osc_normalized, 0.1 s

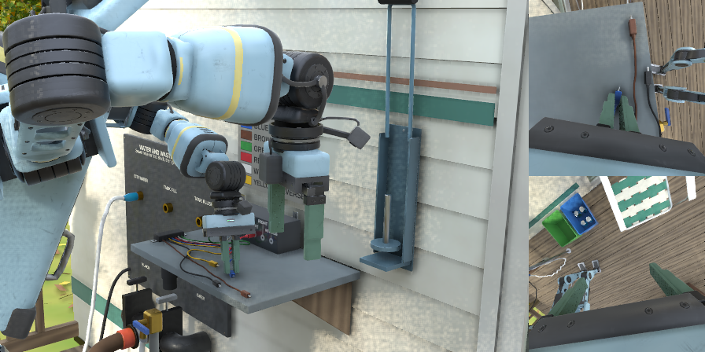R 350 -480 286, 0 0 -100, 0 -100 0, 110. L 459 115 19, -3 -29 -96, -100 8 0, 10. Base. Camera -4 -1292 568, 35 91 -22, 93 -36 1

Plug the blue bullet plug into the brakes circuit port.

[0.000, 0.000, 0.000, 0.000, 0.000, 0.000, -1.00, 0.004, 0.013, 0.081, 0.000, 0.000, 0.027, 1.00, 0.000, 0.000, 0.000]
